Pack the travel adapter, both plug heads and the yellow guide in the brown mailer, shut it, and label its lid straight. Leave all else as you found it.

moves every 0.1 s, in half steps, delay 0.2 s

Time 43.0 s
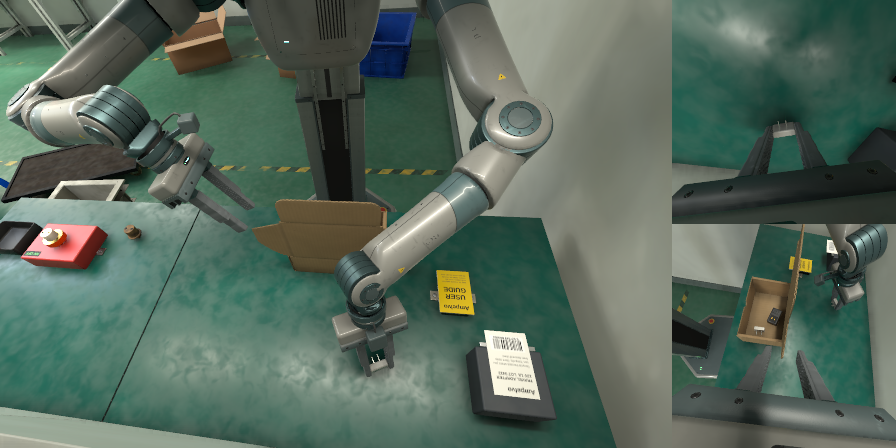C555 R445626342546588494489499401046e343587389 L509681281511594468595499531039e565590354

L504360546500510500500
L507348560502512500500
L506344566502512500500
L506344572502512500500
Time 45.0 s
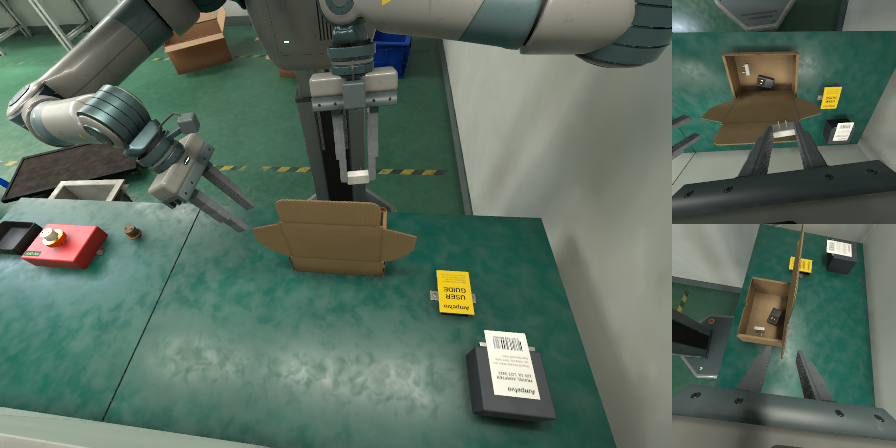C555 R445626343546588494489499401046e343587389 L502609349501594465600499501039e584547353

L475656542500512502500
L479648532500512502500
L484634523500510500500
L487606517500508500500
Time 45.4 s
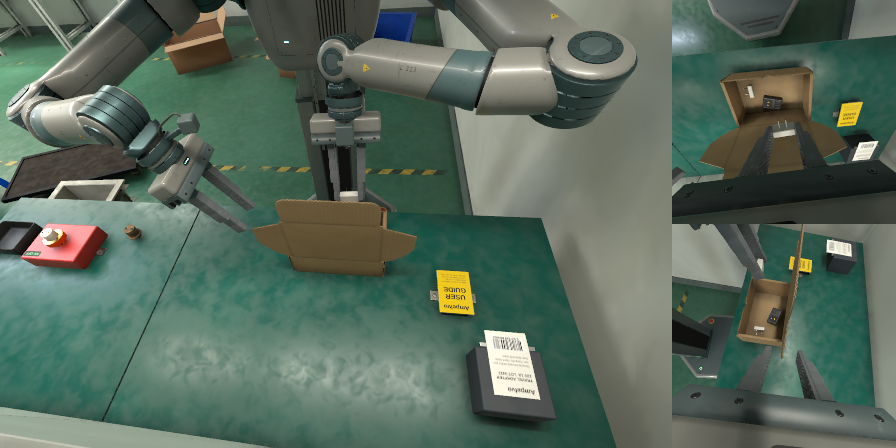C555 R445626342546588494489499401046e343587389 L497635358498594466600499494039e577567351

L491576513500506502500
L497542506500504502500
L500518504
hold
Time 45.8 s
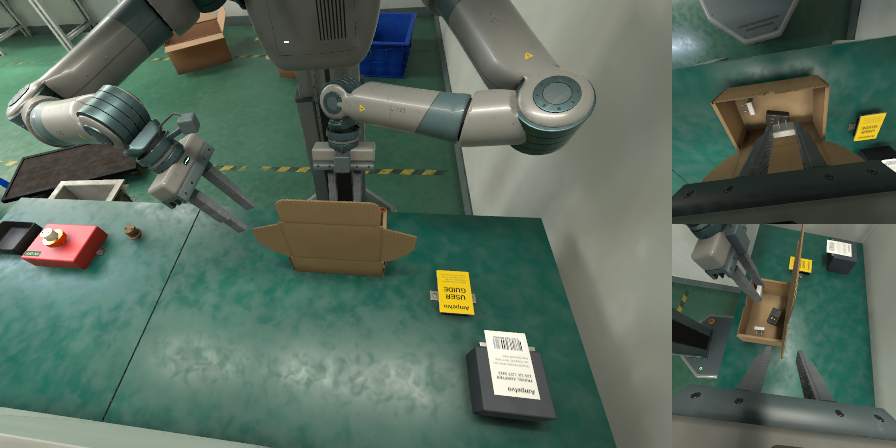C555 R445626342546588494489499401046e343587389 L494653361497594466599500489039e575581354

hold
hold
L500532502
L500564502
L500592504
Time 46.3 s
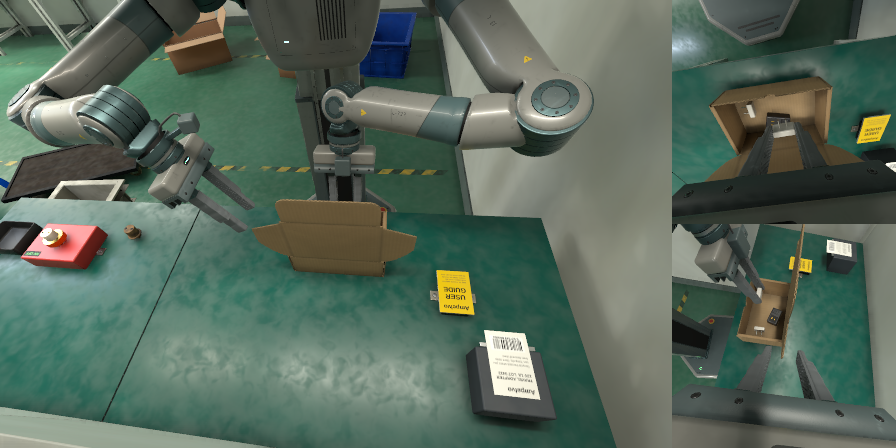C555 R445626342546588494489499401046e343587389 L494654361496594466599500489039e576583354

L502596504
L502586504
L502570502
L502554502
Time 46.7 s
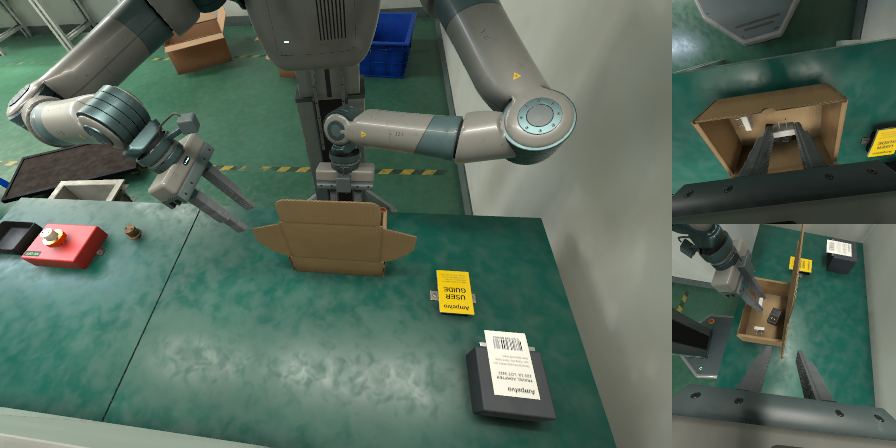C555 R445626342546588494489499401046e343587389 L494669361497594466599500489039e576591357

L502540502500500500513
L502524502
hold
L500502502
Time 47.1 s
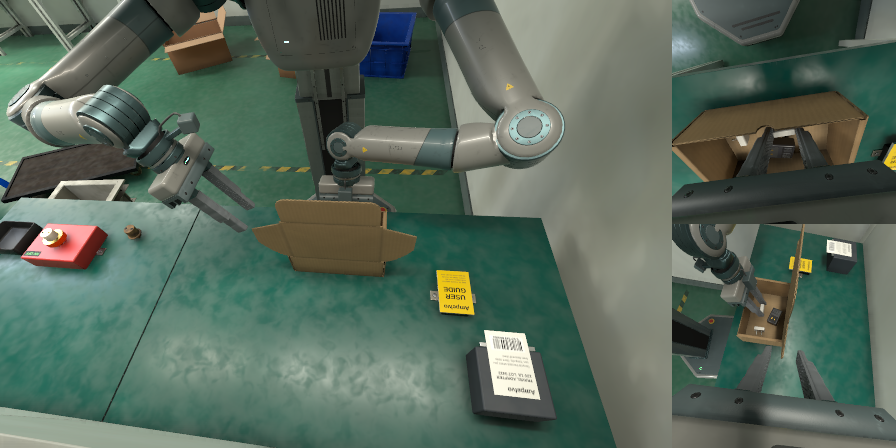C555 R445626342546588494489499401046e343587389 L494679361497594466599500489052e576597360

hold
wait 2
L500472502
L500446502
L502416502
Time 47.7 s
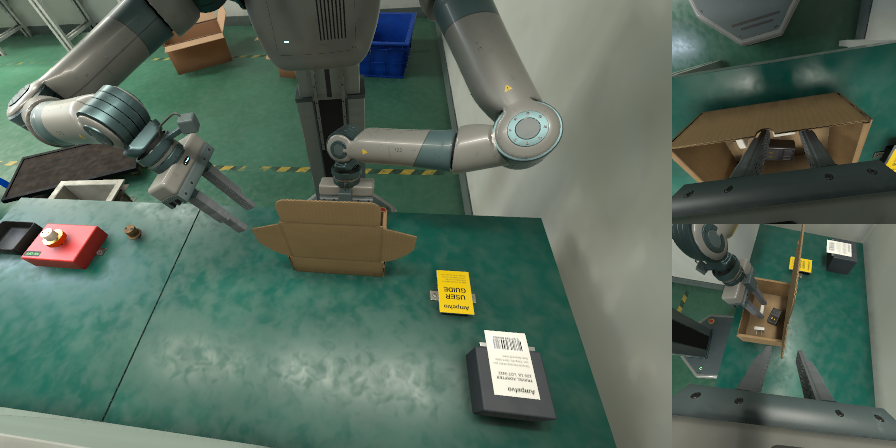C555 R445626342546588494489499401046e343587389 L494680361497594466599500489052e576598360

L502404502
L502404502
L502416502
L502444502
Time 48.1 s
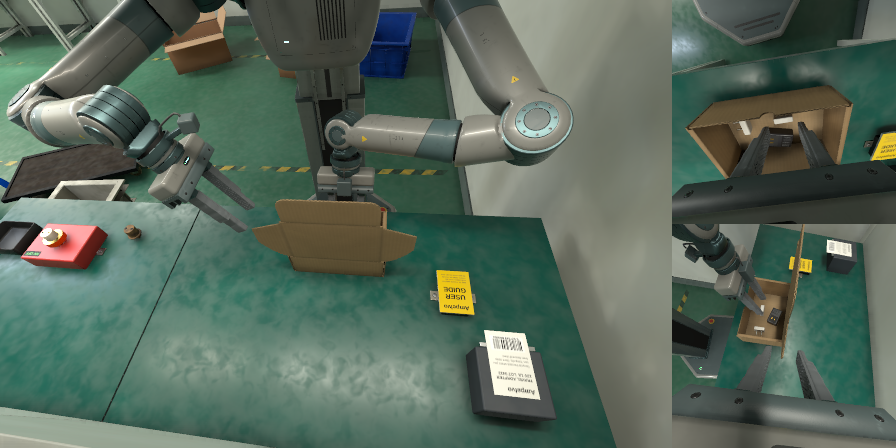C555 R445626342546588494489499401046e343587389 L494668361496594466599500489052e576592358

hold
hold
hold
hold
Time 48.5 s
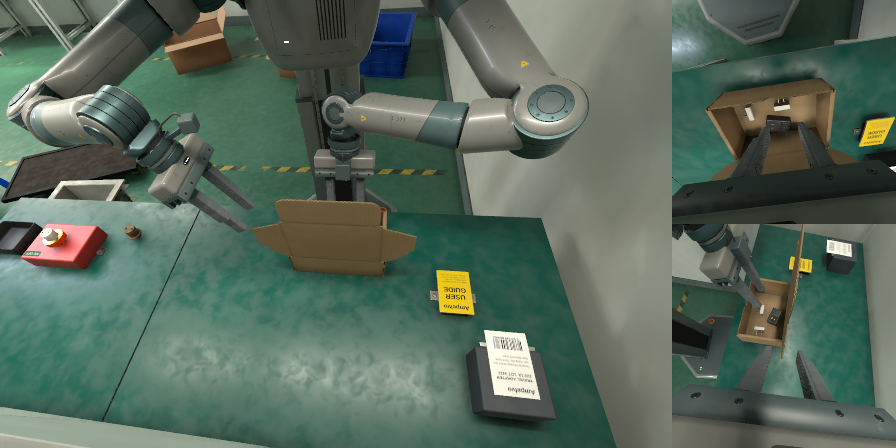C555 R445626342546588494489499401046e343587389 L494657361496594466599500489052e576585355

hold
R502498498 L500500498 B498500500
R501498494 L499500494 B496500500
R501496490 L499498490 B494501500
R499496488 L501496486 B493501500
R500498482 L500498482 B491501500
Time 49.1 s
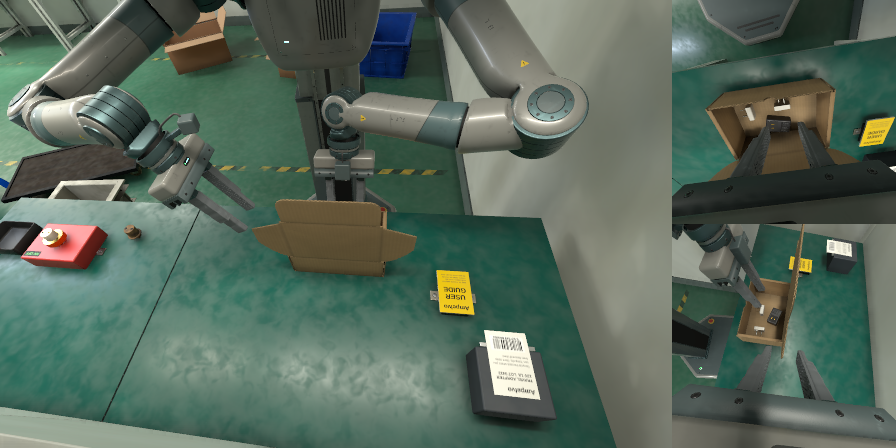C555 R445626342546588494489499401046e343587390 L494657361497594467599500489052e576585356

R500498478 L500498478 B490501500
R498498474 L498498474 B488501500
R498498472 L497498470 B487501500
R497498468 L497498468 B486501500
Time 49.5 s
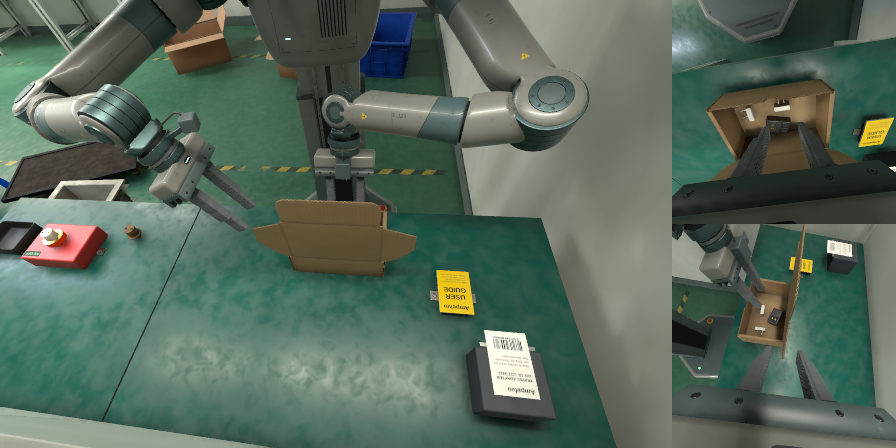C555 R445626343546588494489499401046e345587392 L494657361497594467599500489052e577584359

R497498466 L497498466 B485501500
R497498464 L497498464 B484501500
R497498464 L497498462 B484502500
R497498462 L497498462 B484502500
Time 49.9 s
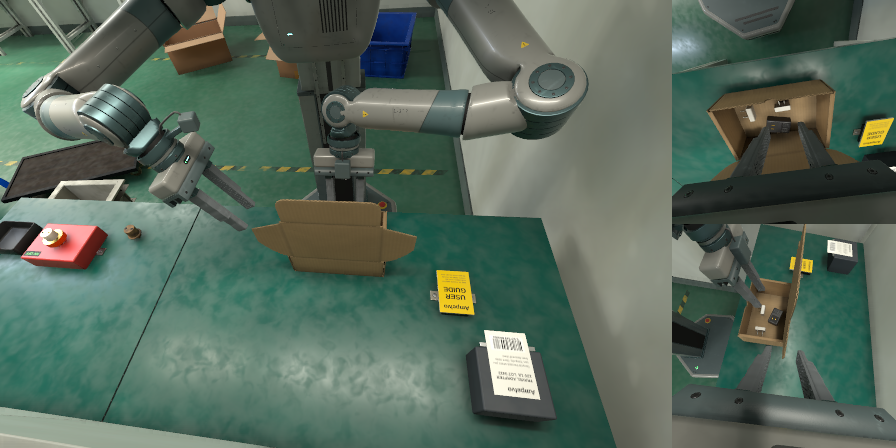C555 R445626343547588494489499401046e347587396 L494657362497594466599500489052e578582365

R499498460 L499498462 B484502500
R499498462 L499498462 B484501500
R497498464 L497498462 B484501499
R495498466 L497498464 B485502500
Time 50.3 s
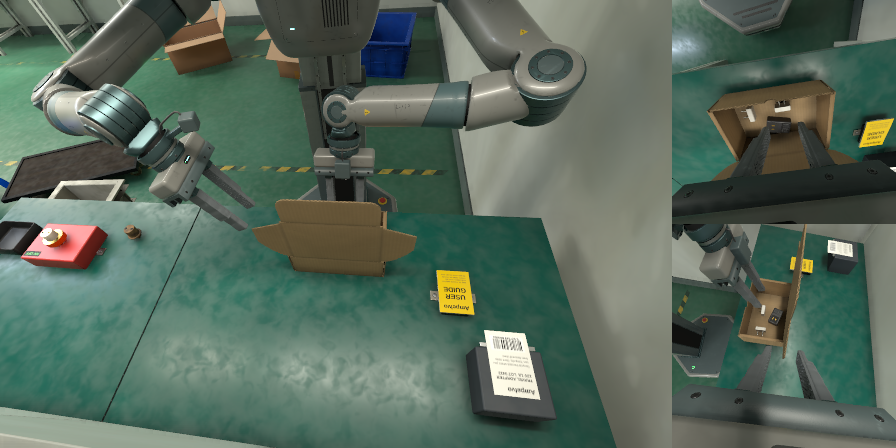C555 R445626343547588494489499401046e350587400 L494657362497594467599500489052e579580371

R495498466 L497498466 B486502500
R499498468 L497498468 B487501500
R501498470 L497498470 B488501500
R498498474 L498498476 B489501500
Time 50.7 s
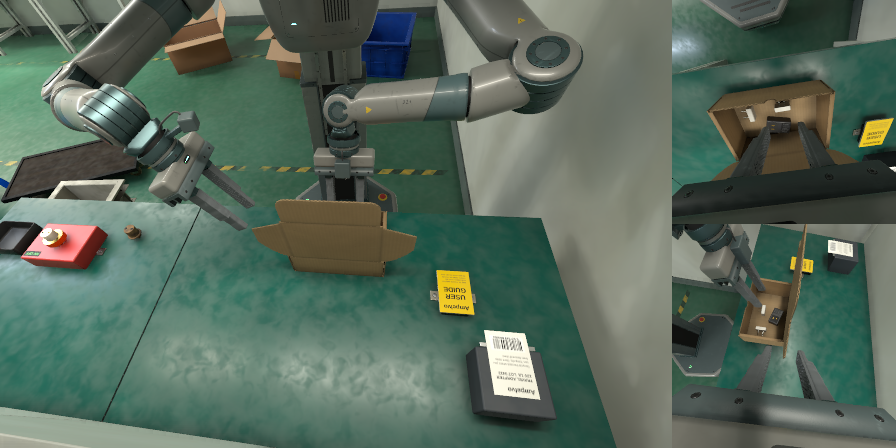C555 R445626344547588494489499401046e353586404 L494657362497594467599500489052e580579377

R498498478 L498498480 B491501500
R499498484 L499498484 B492501500
R501498488 L499498486 B494501500
R501498492 L501498490 B496500500
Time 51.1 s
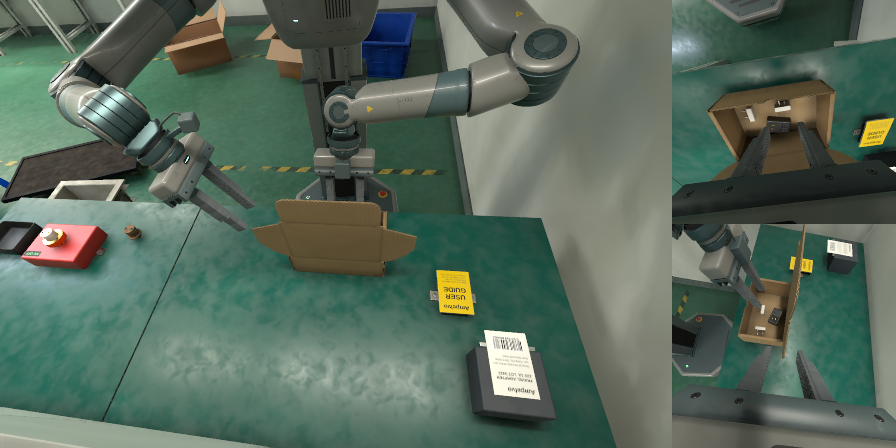C555 R445626343547588494489499401046e356586407 L494657362497594467599500489052e580578382

hold
hold
hold
hold
